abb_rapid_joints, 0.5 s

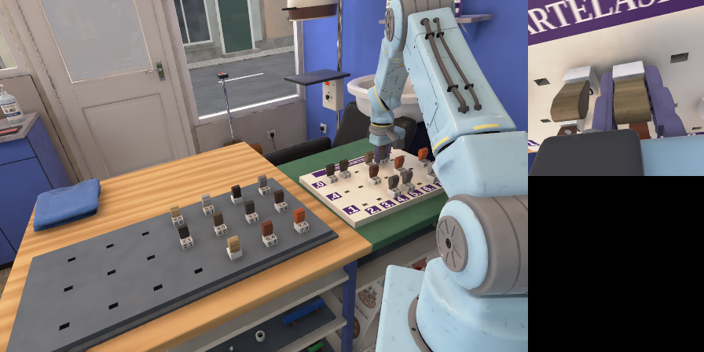R joints 68 52 -5 85 -7 50 -48, 248 -561 43, 1 0 -100, -67 -75 0, 25. Torso joints 572. Base. Camera 178 362 495, 41 -78 -48, -91 -41 -10
MoveAbsJ [68.3,51.8,-5.3,85.1,-6.6,50.4,-48.0], vmax, fine, tool0;
g_MoveTo 24.9;
Set_torso [572.4];
Set_base [0.0,0.0,0.0];

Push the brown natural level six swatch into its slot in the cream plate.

MoveAbsJ [68.4,52.8,-5.3,85.0,-6.3,49.4,-47.7], vmax, fine, tool0;
g_MoveTo 40.3;
Set_base [-0.1,-0.2,0.0];
